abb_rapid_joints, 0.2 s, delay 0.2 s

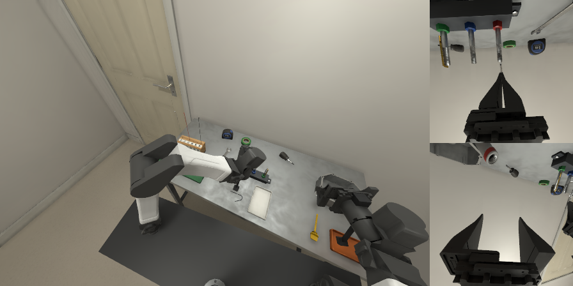R joints -6 -47 156 -2 74 -9, 356 -292 202, 94 17 -29, -20 98 -8, 75. L joints 48 17 118 -12 131 24, 446 12 131, 91 -4 -42, 4 100 -2, 1. Camera 27 26 703, 61 22 -76, 34 -94 0
T_ROB_R: MoveAbsJ [-5.9,-47.1,156.4,-1.9,74.5,-9.3], vmax, fine, tool0;
T_ROB_R: g_MoveTo 75.0;
T_ROB_L: MoveAbsJ [48.3,17.1,117.6,-11.6,130.5,24.3], vmax, fine, tool0;
T_ROB_L: g_MoveTo 0.9;

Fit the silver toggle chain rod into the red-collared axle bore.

T_ROB_L: MoveAbsJ [48.3,17.3,117.8,-11.8,130.5,24.4], vmax, fine, tool0;
T_ROB_L: g_MoveTo 0.0;
